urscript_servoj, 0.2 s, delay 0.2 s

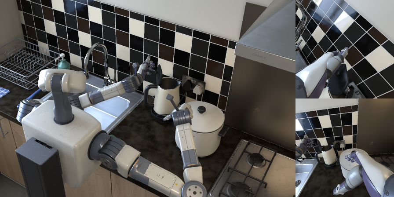R joints 10 77 8 130 -105 57 -107, 487 -271 323, 24 64 -73, 96 -28 7, 96, tips 15 -12 123, 21 105 124, 4 106 125, -12 107 122, -28 104 102. L joints 57 8 -51 83 162 61 -36, 763 -14 325, 79 -60 -13, -61 -79 0, 0, tips 65 -96 80, 23 -81 104, 5 -84 111, -13 -78 106, -32 -68 91. Torso joints 804. Base. Camera -748 -861 1479, 67 40 -62, 53 -85 2
servoj([0.1799, 1.3435, 0.1386, 2.2776, -1.8306, 0.9975, -1.8752]) # right
rq_move(0) # right
set_thumb([0.015, -0.012, 0.123]) # right
set_index([0.021, 0.105, 0.124]) # right
set_middle([0.004, 0.106, 0.125]) # right
set_ring([-0.012, 0.107, 0.122]) # right
set_little([-0.028, 0.104, 0.102]) # right
servoj([0.9959, 0.1401, -0.8961, 1.4521, 2.8239, 1.0667, -0.6214]) # left
rq_move(255) # left
set_thumb([0.065, -0.096, 0.080]) # left
set_index([0.023, -0.081, 0.104]) # left
set_middle([0.005, -0.084, 0.111]) # left
set_ring([-0.013, -0.078, 0.106]) # left
set_little([-0.032, -0.068, 0.091]) # left
set_torso([0.804])
set_base([0.000, 0.000, 0.0000])

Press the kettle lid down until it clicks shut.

servoj([0.1660, 1.3556, 0.2790, 2.1906, -1.6797, 1.1015, -1.9049]) # right
set_thumb([0.015, -0.013, 0.124]) # right
set_index([0.021, 0.106, 0.125]) # right
set_middle([0.004, 0.106, 0.126]) # right
set_ring([-0.012, 0.106, 0.122]) # right
set_little([-0.029, 0.104, 0.103]) # right
servoj([1.0787, -0.0081, -0.9032, 1.2268, 2.7821, 1.0187, -0.5919]) # left
set_thumb([0.064, -0.096, 0.080]) # left
set_index([0.024, -0.081, 0.104]) # left
set_ring([-0.013, -0.079, 0.106]) # left
